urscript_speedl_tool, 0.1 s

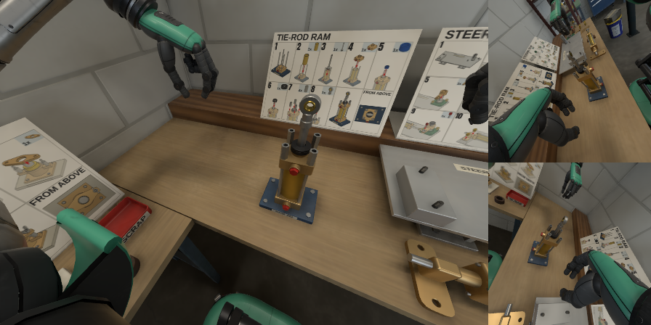R 311 122 178, 0 100 1, -68 -1 73, 26, tips 15 26 125, 24 67 125, 6 67 125, -10 40 66, -21 40 59. L -117 133 361, 1 100 1, -100 0 6, 28, tips 15 -25 124, 24 -69 125, 6 -68 125, -10 -40 66, -22 -39 59. Base. Head 24 36. Camera 1257, -5 71 71, 100 7 0

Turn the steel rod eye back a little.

speedl(in_tool([-0.003, -0.008, 0.019, 0.06, -0.03, -0.11]), a=5) # right
rq_move(185) # right
set_thumb([0.000, 0.000, 0.000]) # right
set_index([0.000, 0.000, 0.000]) # right
set_middle([0.000, 0.000, 0.000]) # right
set_ring([0.000, 0.000, 0.000]) # right
set_little([0.000, 0.000, 0.000]) # right
speedl(in_tool([0.000, 0.000, 0.000, 0.00, 0.00, 0.00]), a=5) # left
rq_move(180) # left
set_thumb([0.000, 0.000, 0.000]) # left
set_index([0.000, 0.000, 0.000]) # left
set_middle([0.000, 0.000, 0.000]) # left
set_ring([0.000, 0.000, 0.000]) # left
set_little([0.000, 0.000, 0.000]) # left
set_base([0.000, 0.000, 0.00])
set_head([0.00, 0.00])
